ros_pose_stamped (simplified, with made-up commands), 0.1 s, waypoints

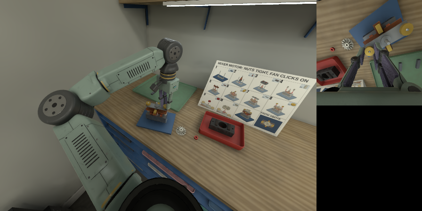R 636 -13 1002, 0 0 -100, 73 69 0, 22. Base. Head 3 42. Camera 239 4 1350, 74 4 -67, 5 -100 0
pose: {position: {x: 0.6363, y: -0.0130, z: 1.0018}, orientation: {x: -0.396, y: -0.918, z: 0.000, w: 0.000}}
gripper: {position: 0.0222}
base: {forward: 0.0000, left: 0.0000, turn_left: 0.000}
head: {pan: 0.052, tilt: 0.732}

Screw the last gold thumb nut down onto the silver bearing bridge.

pose: {position: {x: 0.6368, y: -0.0131, z: 1.0009}, orientation: {x: -0.345, y: -0.939, z: 0.000, w: 0.000}}
gripper: {position: 0.0133}
base: {forward: 0.0002, left: -0.0003, turn_left: -0.001}
head: {pan: 0.054, tilt: 0.723}
